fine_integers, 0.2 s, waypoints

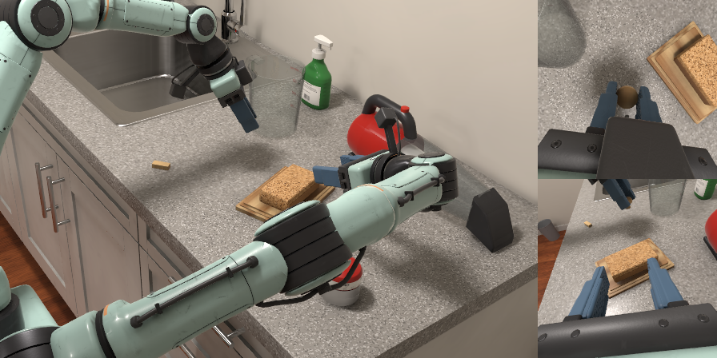R 559 4 132, 0 91 -42, 100 0 0, 50. L 571 266 97, 42 -22 -88, -47 -88 -1, 28. Camera -166 -738 794, 52 65 -56, 80 -59 5
55869,361,13223,-15236,-15278,-9728,5040,57145,26649,9713,28537,-7211,7147,2751

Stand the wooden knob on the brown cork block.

55874,361,13222,-15239,-15278,-9729,5040,56544,19994,10719,27721,-8939,6914,1871
